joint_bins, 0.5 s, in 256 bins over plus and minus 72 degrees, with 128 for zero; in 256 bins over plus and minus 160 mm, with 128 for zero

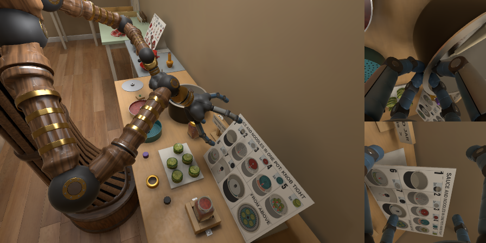R joints 85 56 -102 130 14 -76 99, 680 -401 256, 74 -19 -64, 32 -74 59, 187, tips 0 -104 179, 103 0 179, 0 103 179, -103 0 179. L joints 39 65 -110 121 39 -70 -38, 566 -35 129, 33 -30 -90, 64 77 -2, 10, tips 0 16 177, 15 0 176, 0 -13 176, -15 1 177. Torso joints 448. Base. Camera 309 -892 804, 27 67 -69, 94 -35 3

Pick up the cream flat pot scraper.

128 128 128 128 128 128 128 245 128 128 128 128 128 128 128 128 128 128 128 128 129 127 124 134 123 125 133 0 128 127 128 126 129 128 128 130 128 130 127 127 128 128 128 128
